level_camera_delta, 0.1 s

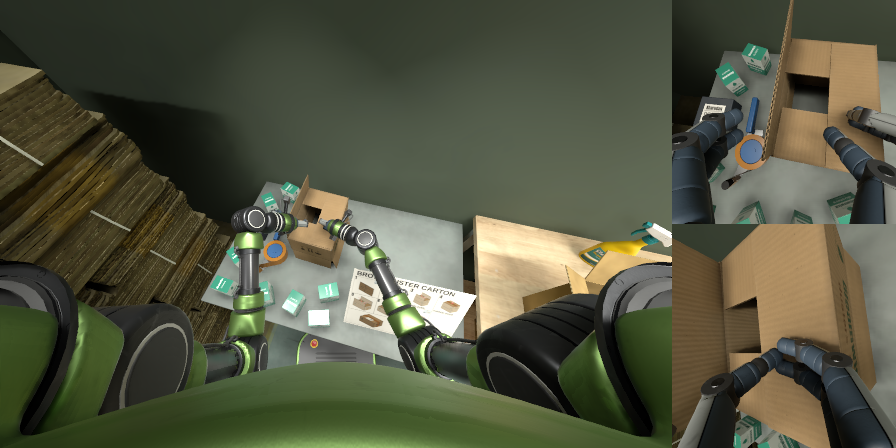R -37 809 460, -38 75 54, 79 57 -24, 0, tips 0 -10 144, 12 2 145, -12 -3 142. L -166 718 439, 2 80 61, 97 12 -20, 84, tips 0 51 146, 12 -50 147, -12 -51 147. Base. Head 0 60. Camera 1041, 0 87 50, 100 0 0

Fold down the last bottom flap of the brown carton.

R499506500500500500500t500500500i500500500m500510504 L505523491505508494501t500500500i500500500m500500500 B500500500
